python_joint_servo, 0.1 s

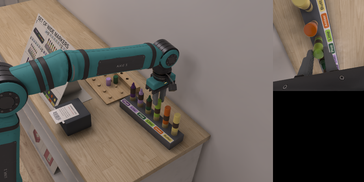R joints 5 6 95 0 79 -96, 711 -59 145, 0 0 -100, -100 -1 0, 24. Base. Camera 61 -710 971, 48 59 -65, 80 -60 5
arm.servo_j([0.090, 0.099, 1.657, -0.003, 1.380, -1.668])
arm.gripper.move(0.024)
base.move(0.000, 0.000, 0.000)

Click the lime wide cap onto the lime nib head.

arm.servo_j([0.090, 0.103, 1.673, -0.002, 1.365, -1.671])
arm.gripper.move(0.000)
